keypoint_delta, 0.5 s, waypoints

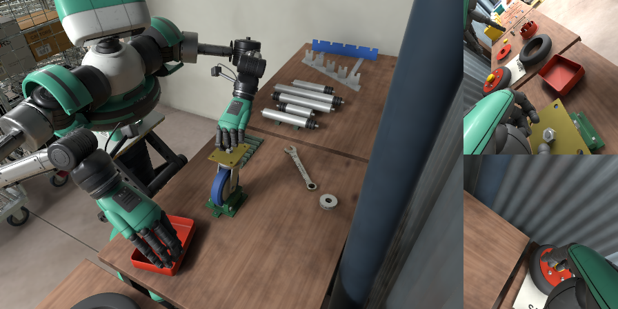R -180 521 380, -1 100 1, 86 1 -51, 96, tips 15 -12 123, 21 106 124, 4 106 125, -13 107 122, -28 104 102. L -36 578 724, 0 100 0, 51 0 86, 18, tips 17 -24 106, 17 -70 107, 6 -43 74, -10 -40 66, -21 -39 60. Base. Camera 772, -4 64 76, 100 6 0

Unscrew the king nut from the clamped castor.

R500500500t500500500 L497510501496499498501500506t500500500i499500500m501500500r499500500l500499500 B500500500
